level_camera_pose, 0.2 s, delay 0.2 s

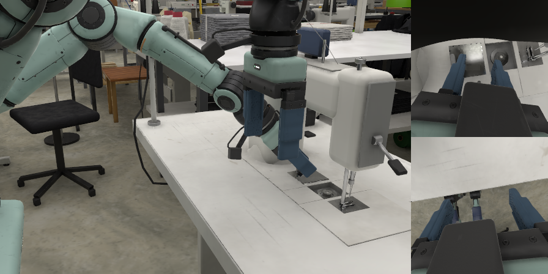R 94 206 569, 0 100 0, 35 0 -94, 94. L 209 348 799, 69 72 5, 6 0 -100, 44. Camera 390, 0 34 94, 100 0 0
R524552392500600500535500406094 L552587450569572505506500400044

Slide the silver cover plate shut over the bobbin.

L552589458567569526535500406044
